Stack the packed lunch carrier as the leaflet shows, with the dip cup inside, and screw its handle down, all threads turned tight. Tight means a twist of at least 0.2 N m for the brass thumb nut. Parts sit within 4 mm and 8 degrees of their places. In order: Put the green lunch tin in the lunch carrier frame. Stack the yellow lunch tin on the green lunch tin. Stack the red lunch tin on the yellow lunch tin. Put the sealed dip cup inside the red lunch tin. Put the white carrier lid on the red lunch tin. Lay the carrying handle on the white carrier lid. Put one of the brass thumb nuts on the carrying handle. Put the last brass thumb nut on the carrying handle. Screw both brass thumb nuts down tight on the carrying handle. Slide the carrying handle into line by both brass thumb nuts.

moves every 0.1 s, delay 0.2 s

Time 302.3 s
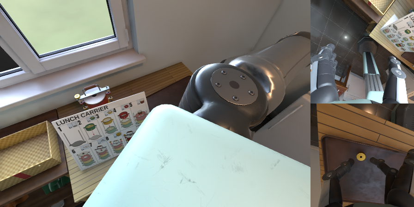C555 R581695386500600501437501422038t500471645i523603629m500527647r477602629e593564339 L390574245500600499550500587126t500576645i523426647m500426647r477426647e407491171 E440554

R499513497500503500500e499533485
R499510497e497523491
Re498511496
R500501498
hold
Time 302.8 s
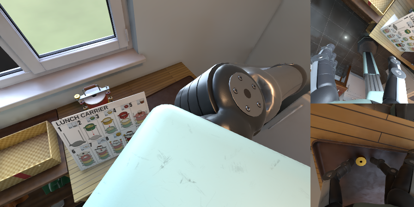C555 R581702387500600500431500428038t500471645i523603629m500527647r477602629e594582330 L390574245500600499550500587126t500576645i523426647m500426647r477426647e407491171 E440554

R501499499
Rt500502500m500498500
Rt500505500m500495500
Rt500505500e499505498
Rt500505500m500495500
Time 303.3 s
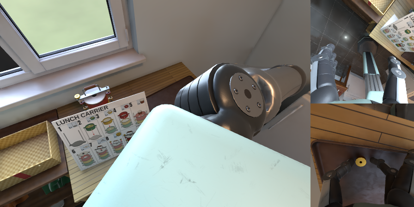C555 R581702387500600500431500428037t500472645i523603629m500526647r477602629e594583330 L390574245500600499550500587126t500576645i523426647m500426647r477426647e407491171 E440554

Rt500505500m500495500e499507497
Rt500505500m500495500
Rt500505500m500495500
R500499499500500500500t500501500m500498500
Rt500505498i500499501m500492497r500498502
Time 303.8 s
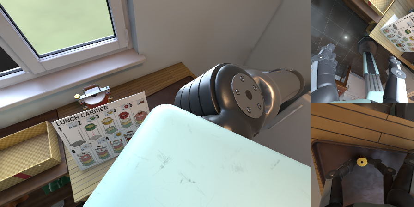C555 R581702387500600500431500428024t500478645i523603629m500520647r477602629e594586328 L390575245500600499550500587126t500576645i523426647m500426647r477426647e407491171 E440554

Rt500509497i500495504m500487495r500496504
Rt500511496i500493506m500484494r500494505
Ri500494505r500494505
Rt500511496i500494505m500484494r500494505
Ri500494505r500493505
Ri500493505r500493505
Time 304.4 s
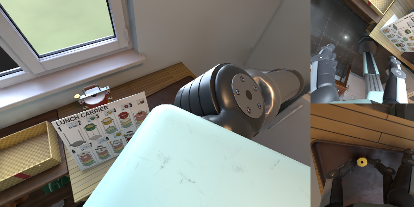C555 R581702387500600500431500428021t500479645i523597634m500518646r477597634e594586328 L390574245500600499550500587126t500576645i523426647m500426647r477426647e407491171 E440554

R500497499r500494504
R499486500r500493504e503502494
R496475502500498500500e505499492
R485469508500491500500i500497502r500495503e502490504
R473468516500483500500r500495502e496484518
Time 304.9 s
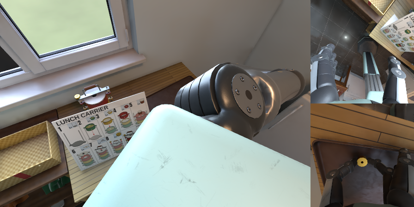C555 R581700387500600500431500428021t500480645i523590639m500518646r477588640e595586327 L390574245500600499550500587126t500576645i523426647m500426647r477426647e407491171 E440554

R464470521500479500500
R459473521500478500500
R455476520500478500500r500497501
R454477518499478500500
R454477517499478500500
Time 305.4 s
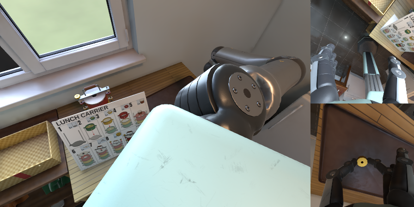C555 R568685395501600500452500413021t500480645i523587641m500518646r477581644e592578336 L390574245500600499550500587126t500576645i523426647m500426647r477426647e407491172 E440554

R454478516500479501500e474472534
R452479513500479501500e470466535
R450480511500478500500e467470531
R450481508500478500500e467479527
R448480508500478501500e467484523
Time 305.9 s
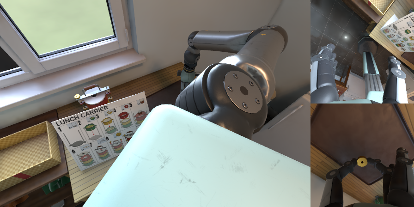C555 R543673404500600500491500400021t500480645i523587641m500518646r477578644e579565353 L390574244500600499550501587126t500576645i523426647m500426647r477426647e407491171 E440554

R449482504500478500500
R449481503500478500500
R450482500500478500500
R448482499500478501500
R449483496500479500500
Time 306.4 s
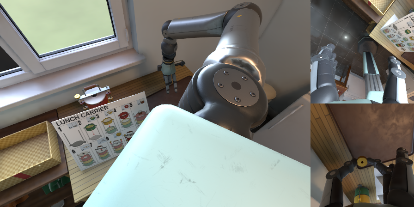C555 R512663408501600500537500407021t500480645i523587641m500518646r477578645e562557365 L391574244500600499550501587126t500576645i523426647m500426647r477426647e407491171 E440554

R449484495500479500500
R449484492500478500500
R448484490500478501500
R449484488500478501500
R450485486500478500500e455489503
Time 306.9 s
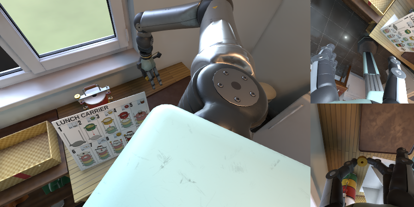C555 R487655407501600500568500427021t500480645i523587641m500518646r477578645e542553372 L391574244500600499550501587126t500576645i523426647m500426647r477426647e408491171 E440554

R450486483500478500500e454487501
R450486481501479500500
R451487479500479500500
R453488477500479500500
R456490476500479501500
